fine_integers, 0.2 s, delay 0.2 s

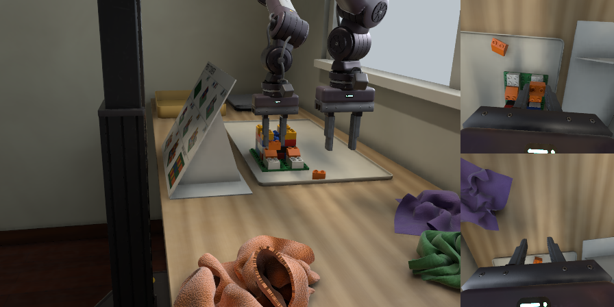R 355 -348 136, 0 0 -100, -100 3 0, 40. L 272 -122 85, 1 0 -100, -100 3 -1, 30. Base. Camera -33 -1217 394, 16 94 -29, 99 -17 1
35526,-34811,13589,21847,-22512,-27,4047,27171,-12193,8522,-21806,22554,-53,3047,0,0,0

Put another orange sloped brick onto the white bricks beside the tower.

35522,-34809,13591,21838,-22514,-37,4047,27148,-12211,7853,-21827,22538,-72,0,0,3,-1
